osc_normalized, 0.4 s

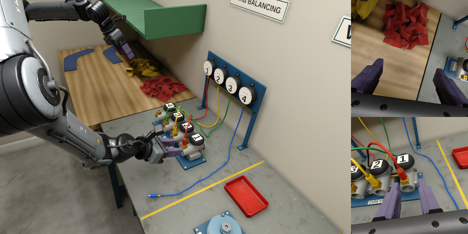R 366 -373 942, 88 8 -47, 6 -100 -7, 34. L 383 164 1069, 44 -11 -89, 12 -98 18, 94. Base. Camera 92 -834 1506, 39 67 -63, 88 -47 4

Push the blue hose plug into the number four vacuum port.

[-0.167, -0.105, -0.016, 0.059, 0.429, -0.130, 0.27, 0.000, 0.000, 0.000, 0.000, 0.000, 0.000, -1.00, 0.000, 0.000, 0.000]
